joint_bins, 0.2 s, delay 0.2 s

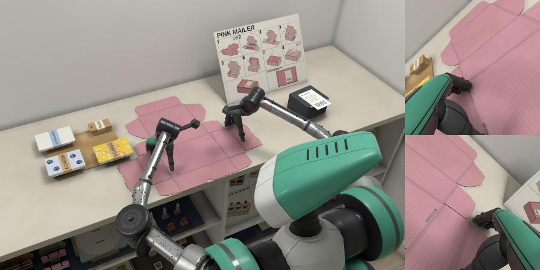R joints 105 30 -71 68 62 -78 35, 734 -165 821, -12 0 -99, 99 1 -12, 96, tips 15 -12 123, 21 106 124, 4 107 125, -13 107 122, -28 104 102. L joints 104 31 -70 77 60 -83 43, 703 137 825, -13 0 -99, -99 -2 13, 96, tips 15 12 123, 21 -106 124, 4 -107 125, -13 -107 122, -28 -104 102. Torso joints 86. Base. Camera -313 510 1890, 67 -34 -66, -44 -90 2

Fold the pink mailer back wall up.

126 137 129 142 128 125 132 255 128 128 128 128 128 128 128 128 128 128 128 128 128 128 128 128 127 128 133 127 126 132 255 128 128 128 128 128 128 129 129 128 128 128 128 128 128 128 128 128 128 128
